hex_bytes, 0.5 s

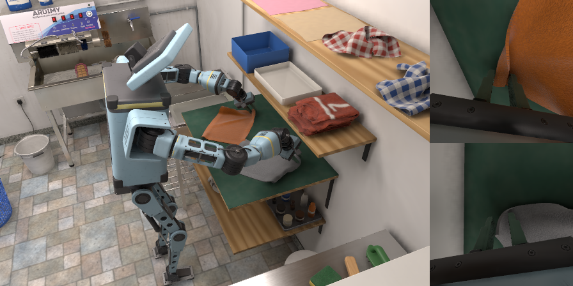R 349 1179 1287, 52 84 16, -60 49 -64, 25. L 162 1179 1719, 52 84 16, -85 50 18, 26. Base. Camera 2092, -3 64 77, 100 5 0

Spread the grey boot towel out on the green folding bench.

7FD73382485782A807AC27F77278218397E67F9ACB800800800
